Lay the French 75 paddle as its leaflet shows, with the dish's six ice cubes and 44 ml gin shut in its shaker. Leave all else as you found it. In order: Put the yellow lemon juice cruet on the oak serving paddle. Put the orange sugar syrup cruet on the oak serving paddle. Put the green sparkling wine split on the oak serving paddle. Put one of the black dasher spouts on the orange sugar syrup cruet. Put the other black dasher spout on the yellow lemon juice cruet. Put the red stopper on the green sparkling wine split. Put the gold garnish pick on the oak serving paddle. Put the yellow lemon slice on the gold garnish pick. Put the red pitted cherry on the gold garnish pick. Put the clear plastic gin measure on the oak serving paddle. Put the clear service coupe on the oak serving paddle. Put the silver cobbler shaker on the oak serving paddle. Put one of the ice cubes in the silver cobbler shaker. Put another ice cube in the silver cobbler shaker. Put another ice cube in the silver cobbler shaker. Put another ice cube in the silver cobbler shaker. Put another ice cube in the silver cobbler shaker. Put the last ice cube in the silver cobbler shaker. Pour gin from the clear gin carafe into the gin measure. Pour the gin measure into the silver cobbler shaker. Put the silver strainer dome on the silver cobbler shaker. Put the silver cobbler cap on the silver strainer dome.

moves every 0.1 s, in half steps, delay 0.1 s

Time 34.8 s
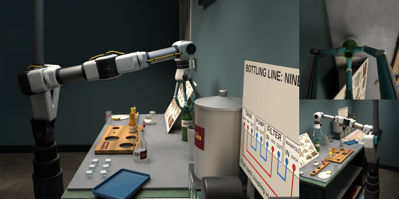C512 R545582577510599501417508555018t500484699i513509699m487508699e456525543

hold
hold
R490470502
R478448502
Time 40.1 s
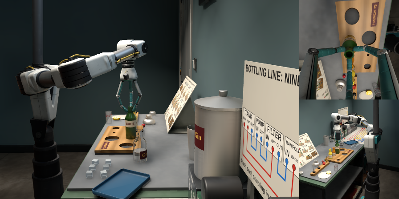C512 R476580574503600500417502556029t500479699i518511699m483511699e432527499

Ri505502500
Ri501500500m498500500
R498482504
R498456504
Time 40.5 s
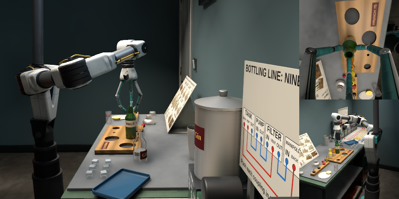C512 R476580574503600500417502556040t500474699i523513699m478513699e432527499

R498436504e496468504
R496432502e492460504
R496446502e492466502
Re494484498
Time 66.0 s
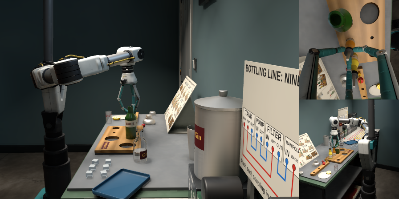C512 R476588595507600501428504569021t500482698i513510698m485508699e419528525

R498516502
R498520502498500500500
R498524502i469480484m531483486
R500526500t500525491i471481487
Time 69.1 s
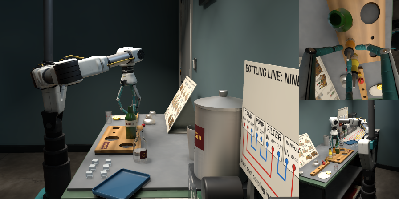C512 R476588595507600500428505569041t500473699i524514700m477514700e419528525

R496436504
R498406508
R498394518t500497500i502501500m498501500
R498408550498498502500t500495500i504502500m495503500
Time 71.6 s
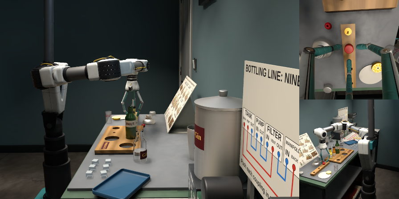C512 R474607654500600500417500555044t500471699i524514700m475514700e453532568

R498524500t500507498i491495497m509495497
Rt500502500i499500500m501499500
Rt500504499i495497499m505497499
Rt500499501i501501501m499501501
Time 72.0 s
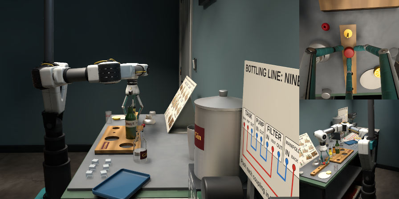C512 R474612653500600500417500555034t500475699i519511699m480511699e453534567

Rt500505501i498498501m503498501
Rt500508501i498499501
Rt500504500m503498500
Ri499500500m501499500
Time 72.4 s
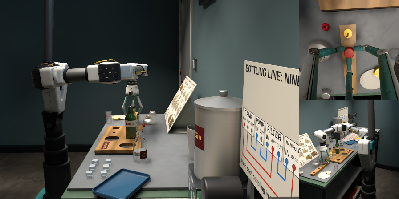C512 R474612653500600500417500555027t500481700i517510700m482510700e453534567

Rt500511496i485491494m516491494
Rt500523492i472483488m529484488
Rt500530487i463478481m537479481
hold
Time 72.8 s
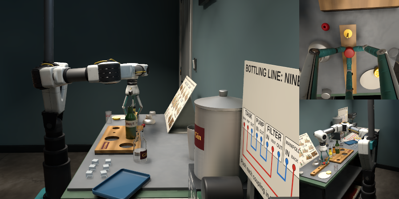C512 R474612653500600500417500555023t500483698i516510699m484510699e453534567

Rt500527489
Rt500526490m536478481
Ri464477481
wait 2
R498466502
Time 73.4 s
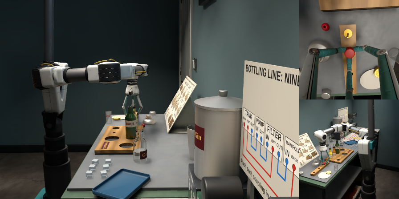C512 R474612653500600500417500555023t500484698i516510699m484510699e453534567

R498432502
R500400500
R498388494
R498386476
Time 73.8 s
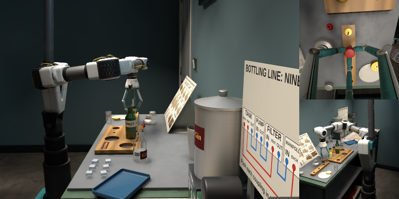C512 R474597653500600500417500556022t500484698i516510699m484510699e452527567

R500388456500500502500
R500398430
R501408410
R501416398
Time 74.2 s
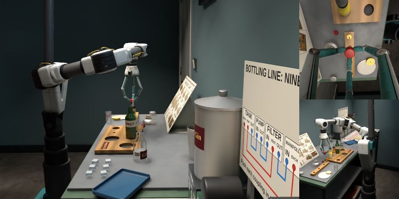C512 R475579642500600500417500555022t500484698i516510699m484510699e446520558

R501420394m537479481e446478422
R501428392500500502500e442480424
R501436388e440486426
R501448382e430478426
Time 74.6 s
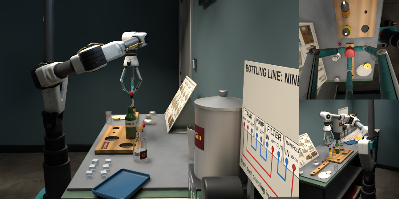C512 R475566622499600501417499556022t500484698i516510699m485510699e436516545

R503456378e428484428
R501468374t500525491i463477481e428500428
R501478372e432512434
R503486370500500502500e430506440
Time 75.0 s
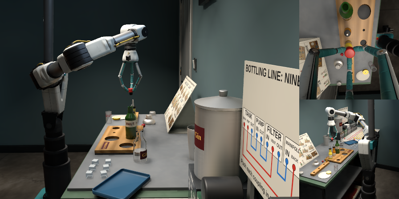C512 R476560599499600501417499555023t500484698i516510699m485510699e424515532

R501490374e430508444
R501500388e440512454
R499516408
R500536444
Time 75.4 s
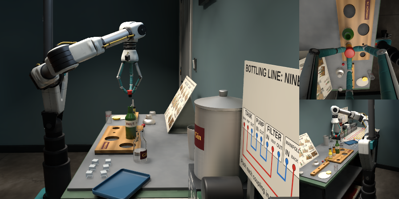C512 R476560578498600502417497555023t500484698i516510699m485510699e412516523

R500546476
R498538496
R498518502
hold
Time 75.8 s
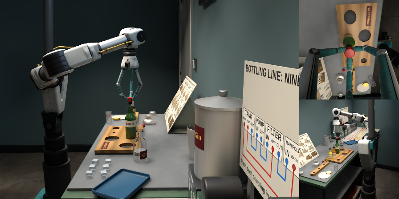C512 R476567574498600501417498555023t500484698i516510699m485510699e410520521

hold
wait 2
R498502502
R500506502
R500508502i462478480
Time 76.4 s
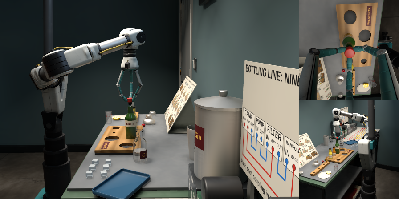C512 R476568574498600501417498555023t500484698i516510699m485510699e410520521

R500508502
R498510504
R498510504
R498510502
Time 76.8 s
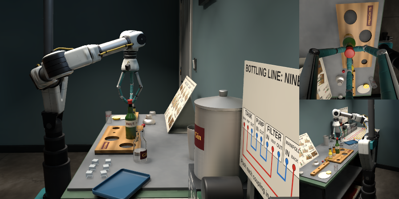C512 R476570574498600501417498555023t500484698i516510699m485510699e410521521

R498510502
R498510502
R498510502
R498510502
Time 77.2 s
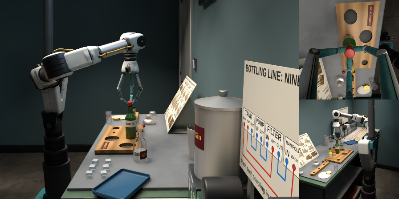C512 R476572574498600501417498555023t500484698i516510699m485510699e410522520

R498510502
R498510504
R498512504
R498516502
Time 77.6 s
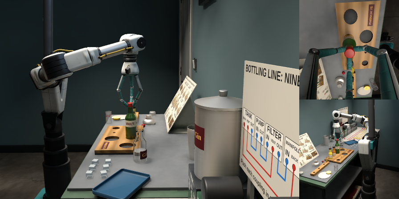C512 R476573574498600501417498555022t500483698i516510698m485510698e410522520

R498520502
R498524502
R500528502t500528489i464479483m535479483
R500530502
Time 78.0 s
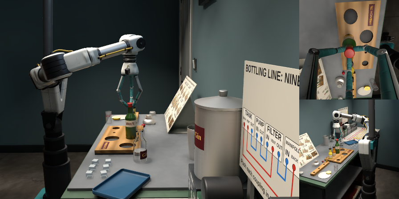C512 R476574574499600501417498555022t500483698i516509698m485509698e410523520

R500498502
hold
R500500502
hold
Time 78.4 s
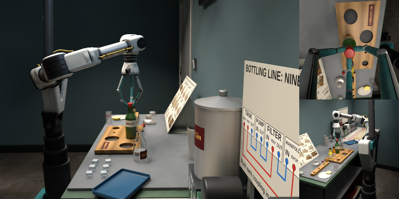C512 R477574574498600501417498555022t500483697i516509698m485509698e410523520

hold
hold
R498498502
hold
hold
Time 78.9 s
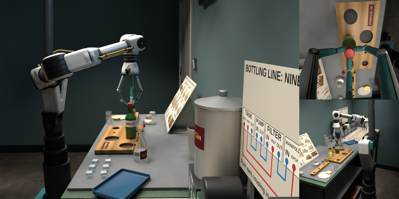C512 R476574574498600501417498555022t500483697i516509699m485509698e410523520

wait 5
Rt500521493i472484488m527484488
Rt500507498i490494497m510494497
R498498502t500499500i501500500m499500500
Rt500499500i501501500m499501500
Rt500499500i501501500m499501500
Rt500498500i501501500m499501500
Rt500494500i505503500m494503500
Rt500492501i506503500m493503500
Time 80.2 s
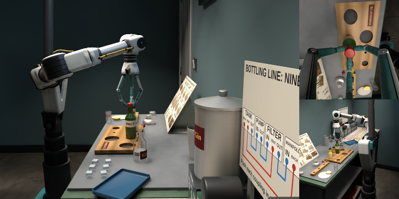C512 R476574574498600501417498555032t500478698i520512699m481512699e410523520

hold
Rt500497501
R498492504
R498472504
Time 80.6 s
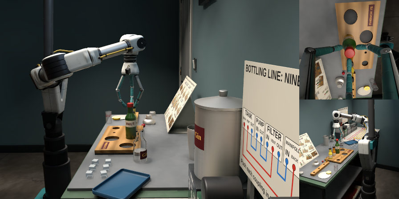C512 R476573574498600501417498555043t500472699i525514699m476514699e410523520

R498450510t500502500i498499500m501499500
R496442530500502500500t500503499i496498499m504498499
R496448558500504500500t500512497i484491496m515491496
R495468592498506500500t500501500i499499500m501499500
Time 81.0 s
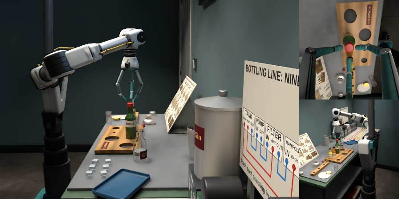C512 R476565578498600502417498556031t500478698i519511698m481511698e413519523

R495486616498508498500t500508499i490494498m509494498
R493500630498508498500t500494502i507504503m493504503e556476550
R491504632500508500500e556476554
R491510630500510500500e558478560
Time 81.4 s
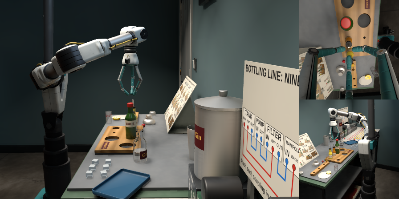C512 R476564599499600500420499560033t500476699i519511699m480511699e423514532

R491518628500510500500i503502500e558484562
R493534624500510498500
R491546620500508498500
R491558614502508498500
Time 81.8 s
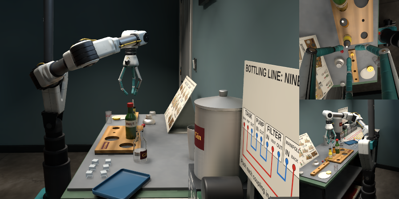C512 R475569621499600499424500565037t500475699i522513699m478512700e435511545

R493566606502508498500
R495572586502508498500
R496574564500506500500
R496570538
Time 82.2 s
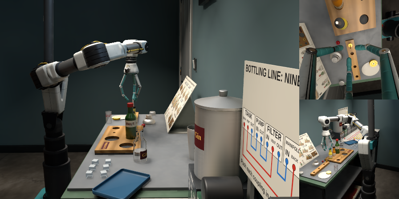C512 R474582638500600499427500568038t500475699i522513699m478512700e443515555

R496562518
R496540508
hold
hold
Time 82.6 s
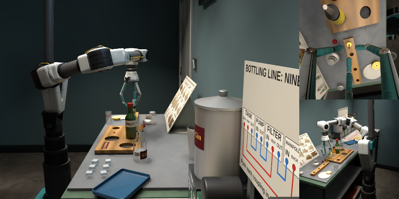C512 R474591640500600500427500569038t500475699i522513699m478512700e445519557

hold
R498518500t500502500i498499500m503498500
R498538500t500505500i496498500m504498500e500516492
R498554500i496498500e502524492
R498556502t500502500m503498499e502524492
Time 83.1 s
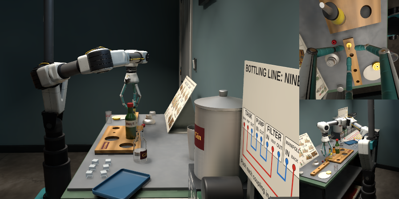C512 R474595640500600500427500569031t500478699i519511699m481511700e445521556

R496556502t500507498i491495497m510494497
R496556502t500502499i498499499m503499499
R498554502t500499501i501500501m498502501
R498550502i504502502
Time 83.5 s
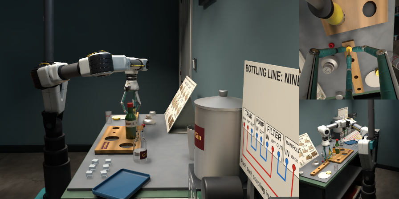C512 R474605640499600500427500569019t500483698i514508698m487507698e446525556

R498534500
hold
Rm499500500
Rt500504500i498499500m502498500
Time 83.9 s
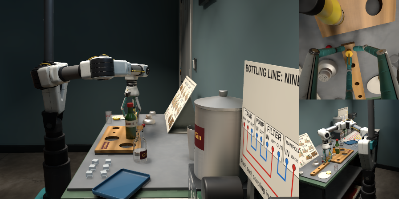C512 R474611639500600500427500569026t500480700i517510699m483510699e447528556

Rt500509500i493496500m507496500
Rt500502499i498499499m502499499
Rt500507497i491494497m509495497
Rt500505500i497498500m503498500
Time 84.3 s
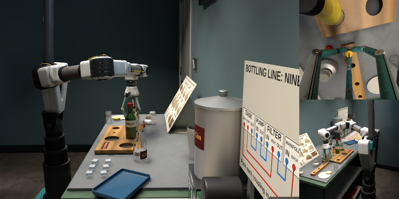C512 R474611639500600500427500569016t500485699i513507699m488507699e447528556

Rt500502501i498499501m502499501
Rt500499500i498499499m502499499
Rt500506497i489494495m511494495
Rt500513494i483490492m517490492
